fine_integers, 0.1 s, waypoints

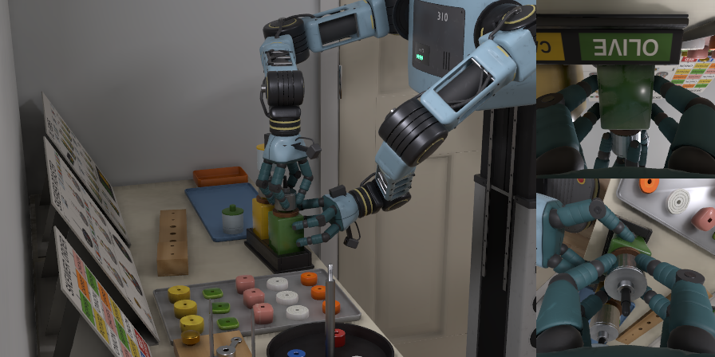R 457 22 958, 0 0 -100, 93 38 0, 18, tips 19 -17 129, 19 17 130, -19 17 129, -19 -17 129. L 440 22 895, 97 1 -22, -1 100 0, 49, tips 19 33 130, 19 -33 131, -19 -32 131, -19 33 131. Base. Camera 1055 1568 1521, -33 -90 -30, -94 35 -2
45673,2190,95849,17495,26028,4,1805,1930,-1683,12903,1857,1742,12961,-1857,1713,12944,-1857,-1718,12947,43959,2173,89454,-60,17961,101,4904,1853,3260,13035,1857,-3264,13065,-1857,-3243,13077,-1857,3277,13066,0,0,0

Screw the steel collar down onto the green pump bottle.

45679,2198,95951,17751,25852,32,313,1830,-36,12203,1907,-1006,11562,-1807,-934,11594,-1807,930,11597,43960,2168,89468,-150,18084,129,3409,1793,437,12214,1757,1237,10967,-1957,1250,11075,-1957,-1128,11065,24,65,6
